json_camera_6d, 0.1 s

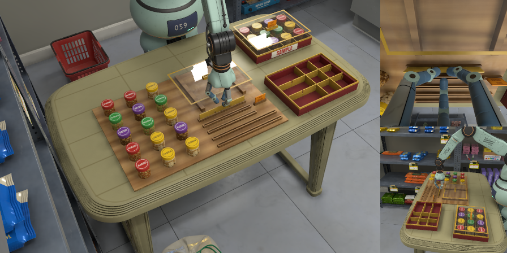R 114 -96 1428, 6 68 73, 100 -1 -7, 16, tips 0 -16 147, 14 8 147, -14 8 147. Base. Camera 1048, -6 -68 -73
{"arm": {"position": [0.114, -0.096, 1.428], "rotation": [0.038, -0.736, 0.676, 0.997, -0.014, -0.072], "gripper": 0.016, "thumb": [0.000, -0.016, 0.147], "index": [0.014, 0.008, 0.147], "middle": [-0.014, 0.008, 0.147]}, "base": [0.000, 0.000, 0.000]}

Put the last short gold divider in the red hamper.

{"arm": {"position": [0.115, -0.087, 1.439], "rotation": [0.038, -0.736, 0.676, 0.997, -0.014, -0.072], "gripper": 0.016, "thumb": [0.000, -0.017, 0.146], "index": [0.014, 0.008, 0.147], "middle": [-0.014, 0.008, 0.147]}, "base": [0.000, 0.000, 0.000]}
